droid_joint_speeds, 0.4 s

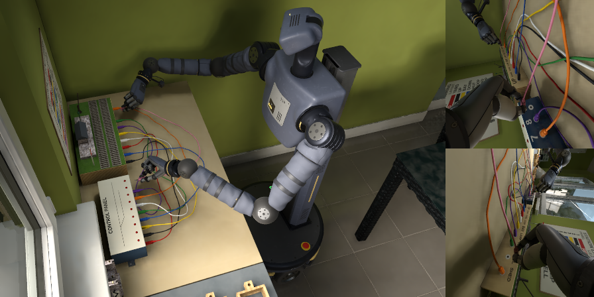R joints 16 46 4 74 99 -61 -130, 608 -449 73, 82 -2 -57, 7 100 6, 1, tips 15 35 125, 16 57 126, 7 45 65, -10 42 57, -21 41 52. L joints 41 14 -52 88 35 -41 -61, 637 -50 72, 82 -5 -58, 7 100 2, 0, tips 14 -36 125, 16 -57 127, 6 -45 64, -10 -43 57, -22 -41 52. Torso joints 683. Base. Camera 798 962 1413, -29 -59 -76, -92 38 5

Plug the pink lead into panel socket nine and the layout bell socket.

[0.08, -0.07, -0.04, -0.17, -0.01, -0.01, -0.13, 1.00, 0.001, 0.010, -0.005, 0.002, -0.008, -0.003, 0.000, 0.000, -0.003, 0.000, 0.003, -0.002, 0.000, 0.000, 0.000, -0.01, -0.02, -0.04, -0.14, 0.03, 0.12, -0.06, 1.00, 0.002, -0.008, -0.005, 0.002, 0.010, -0.004, 0.000, 0.000, 0.000, 0.000, 0.000, 0.000, -0.001, 0.000, -0.003, 0.000, 0.000, 0.000, 0.000]
